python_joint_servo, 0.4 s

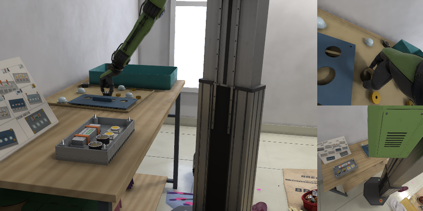R joints -39 45 58 -27 114, 61 -635 25, 0 0 -100, 5 -100 0, 24, tips 15 20 125, 15 74 125, 7 44 74, -10 40 66. Torso joints 921. Base. Camera 1097 734 461, -69 -66 -28, -69 72 2
arm.servo_j([-0.677, 0.783, 1.020, -0.468, 1.989])
arm.gripper.move(0.024)
arm.move_thumb(0.015, 0.020, 0.125)
arm.move_index(0.015, 0.074, 0.125)
arm.move_middle(0.007, 0.044, 0.074)
arm.move_ring(-0.010, 0.040, 0.066)
torso.move(0.921)
base.move(0.000, 0.000, 0.000)

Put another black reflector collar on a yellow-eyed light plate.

arm.servo_j([-0.741, 0.820, 1.100, -0.503, 2.048])
arm.gripper.move(0.008)
arm.move_thumb(0.015, 0.028, 0.123)
arm.move_index(0.016, 0.065, 0.124)
arm.move_middle(0.007, 0.044, 0.068)
arm.move_ring(-0.010, 0.040, 0.060)
